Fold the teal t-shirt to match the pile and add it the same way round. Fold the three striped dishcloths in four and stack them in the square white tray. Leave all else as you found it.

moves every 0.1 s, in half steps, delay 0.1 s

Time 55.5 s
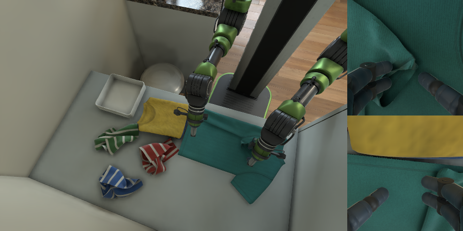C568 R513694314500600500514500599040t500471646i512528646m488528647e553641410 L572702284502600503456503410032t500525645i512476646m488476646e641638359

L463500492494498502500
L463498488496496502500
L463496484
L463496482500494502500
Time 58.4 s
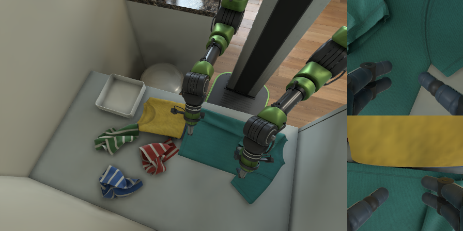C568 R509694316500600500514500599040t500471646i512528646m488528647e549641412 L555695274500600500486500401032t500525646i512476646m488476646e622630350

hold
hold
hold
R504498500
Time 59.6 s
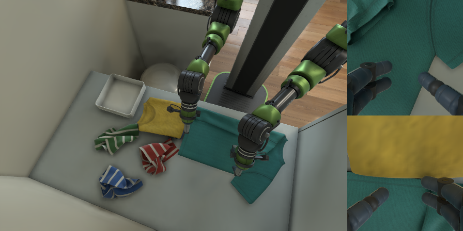C568 R506694317500600500514500599039t500472646i512528646m488528647e546641413 L553695275500600500485500401032t500525645i512476646m488476646e619630351

R497474440504496500500t500505500i500495500m500495500 L528472466504490500500t500497500i500502500m500502500
R495468422506496500500t500503499i500498499m500498499 L535466456504486500500t500490497i500508498m500508498
R495464410506496500500t500510497i500493498m500493498 L543462449506486500500t500504501i500499501m500499501
R495462406506496500500t500503499i500498500m500498500 L545460447506484500500
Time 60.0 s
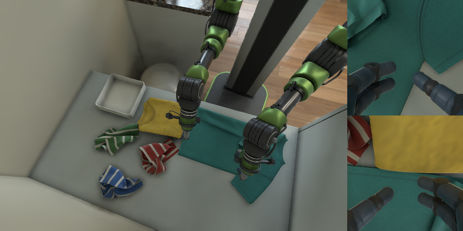C568 R505691308500600502513498599027t500478645i512523646m488522646e544639406 L557691270500600502491502400017t500516644i512482645m488482645e620629349

R494460404506496500500t500507498i500495499m500495499 L545458447506484500500t500506502
R495460408506496500500t500495501i500501501m500502501 L545458449506484500500
R495462416506496500500 L541462456506486500500
R496468430504496500500 L534468462504490500500
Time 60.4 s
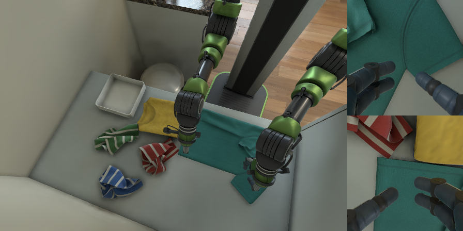C568 R504685294501600505511494599021t500481644i512520646m488519646e539633391 L564686262500600505499505400025t500522646i512480646m488480646e620627343

R497478454t500498501 L525478475502492500500
R499486476
L506492496500498500500
hold
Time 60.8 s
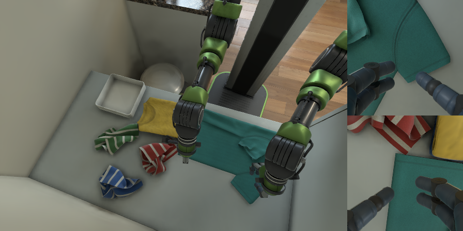C568 R504682286501600507509493599026t500478645i512521647m488521646e536627381 L567682258500600507503507400025t500522646i512480646m488480646e621625340

hold
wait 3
R500500502
hold
hold
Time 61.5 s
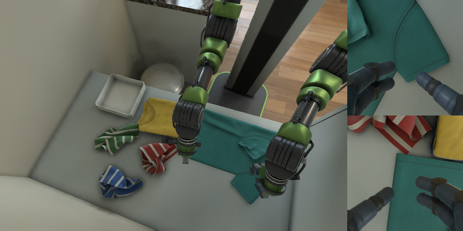C568 R504682286501600507509493599026t500478646i512521647m488521646e536627381 L567682258500600507503507400025t500522646i512480646m488480646e620625340

R500498502
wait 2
R500502502 L502504502
R502514502e498512494 L502516502e498512496
R502532502e498530494 L502534502e498530496
R502552502e498546496 L502552502e498546496
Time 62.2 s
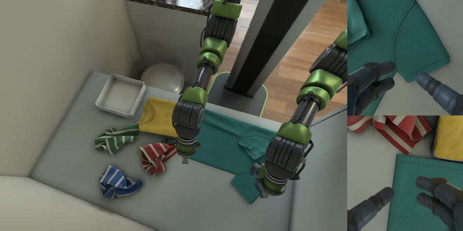C568 R503683286501600507509493599026t500478646i512521647m488521646e536627381 L567683258500600507503507400025t500522646i512480646m488480646e620625340

R500564502e498554496 L502562502e498552496
R500564502e498554496 L500564502e498554496
R500560502e498554496 L500560502e498554496
R502556502e498554496 L500556502e498554496
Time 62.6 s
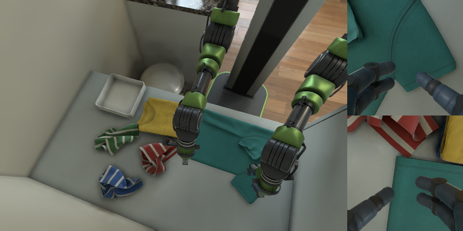C568 R503692286501600507509493599026t500478646i512521647m488521646e536635381 L567692258500600507503507400025t500522646i512480646m488480646e621633340

R502554502e498554496 L502552502e498554496
R502544502e498554496 L502544502e498554496
Re498540496 Le498540496
hold
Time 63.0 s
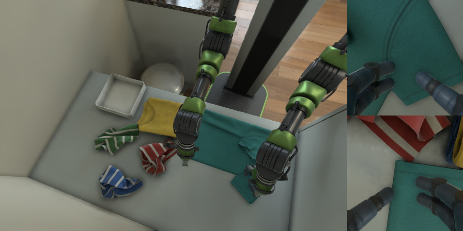C568 R504700286501600507509493599026t500478646i512521647m488521646e536643381 L567700258500600507503507400025t500522646i512480646m488480646e621642340

hold
hold
hold
L499496486500498500500
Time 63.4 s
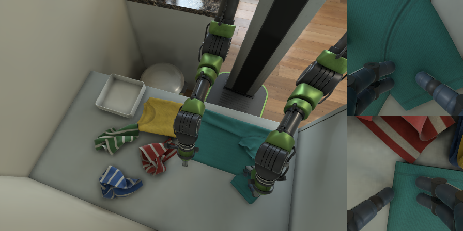C568 R504702286501600507509493599026t500478646i512521647m488521646e536647381 L567702258500600507503507400025t500522646i512480646m488480646e621645340

L498492470
L497488452500494500500
L497490440500494500500
L496492434500492500500
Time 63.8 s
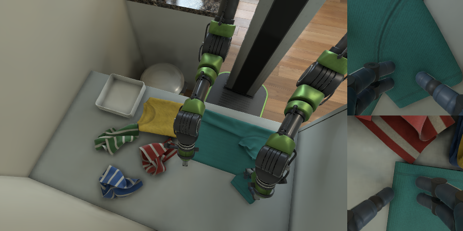C568 R504702286501600507509493599026t500478646i512521647m488521646e536647381 L567701254500600507504507400025t500522646i512480646m488480646e619643337

L496498432500492500500
L498502438
L497506446498494502500
L500504464
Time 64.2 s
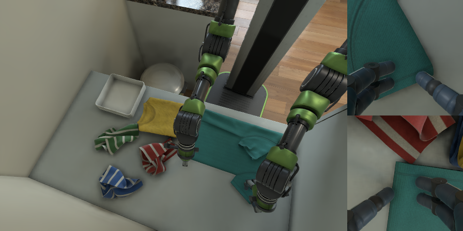C568 R503702286501600507509493599026t500478646i512521647m488521646e536647381 L566701244500600508508508401025t500522646i512480646m488480646e615633327

hold
hold
hold
hold
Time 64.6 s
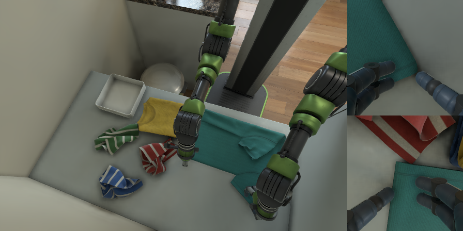C568 R504702286501600507509493599026t500478646i512521647m488521646e536647381 L566702239499600507510507401025t500522646i512480646m488480646e613628323

hold
R500500502
hold
L500498504
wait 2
R500500502 L502500504
R500504502 L502504504
